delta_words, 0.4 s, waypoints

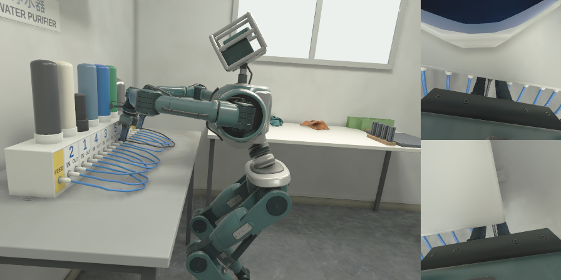R -372 310 1496, -25 97 -6, 2 7 100, 20. L -374 309 1214, -26 96 8, 3 -8 100, 20. Base. Camera 363, 2 23 97, 100 -7 0

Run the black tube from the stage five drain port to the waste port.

R right 10 up 25 away 5 L right 10 up 20 near 5 tipaway 0 B500500500
